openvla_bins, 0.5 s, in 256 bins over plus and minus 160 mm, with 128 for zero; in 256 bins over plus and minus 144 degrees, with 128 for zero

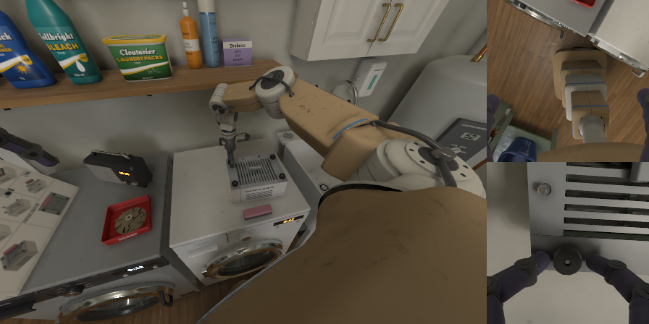R -59 -3 746, -1 72 70, 21 68 -70, 34, tips 0 -25 146, 0 25 146. L -339 31 197, 0 72 70, 71 -49 51, 126, tips 0 75 146, 0 -74 147. Base. Head -45 44. Camera 646, 0 -72 -70

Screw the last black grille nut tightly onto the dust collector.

128 128 128 128 89 90 69 128 128 128 128 128 128 128 128 128 128 128 128 255 128 128 128 128 128 128 128 128 128 128 128
